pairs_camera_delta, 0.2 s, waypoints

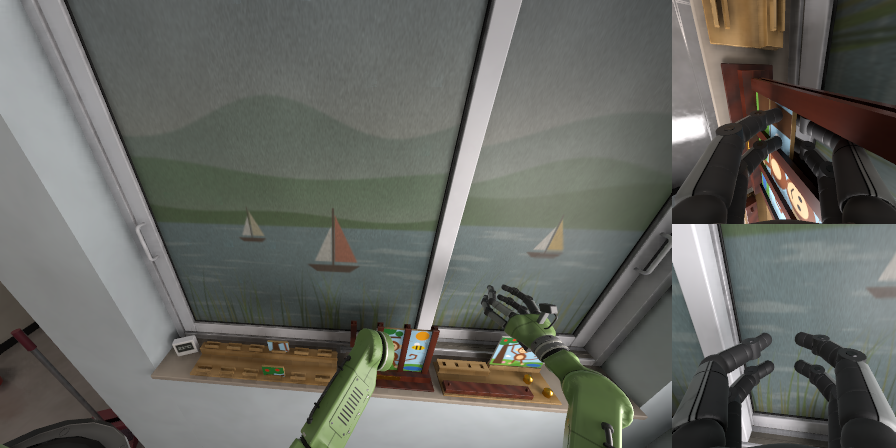R 452 197 629, -5 -45 89, 100 -2 4, 25, tips 19 -21 146, 18 20 146, -18 20 146, -18 -20 147. L 98 415 730, 5 51 86, 7 -86 50, 6, tips 19 12 147, 18 -9 147, -18 -9 146, -18 11 148. Base. Camera 1725, 0 -89 -45

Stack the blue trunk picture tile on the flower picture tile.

R: position x=+0 y=+0 z=+1 rotation rx=+0.1 ry=+0.0 rz=-0.1 grip=-1 thumb thumb_x=+0 thumb_y=+0 thumb_z=+0 index index_x=+0 index_y=+0 index_z=+0 middle middle_x=+0 middle_y=+0 middle_z=+0 ring ring_x=+0 ring_y=+0 ring_z=+0 | L: position x=+0 y=+0 z=+2 rotation rx=+0.3 ry=+0.0 rz=+0.1 grip=-5 thumb thumb_x=+0 thumb_y=-4 thumb_z=-1 index index_x=+0 index_y=+3 index_z=-1 middle middle_x=+0 middle_y=+3 middle_z=+0 ring ring_x=+0 ring_y=-7 ring_z=-3 | base forward=+0 left=+0 turn_left=+0.0
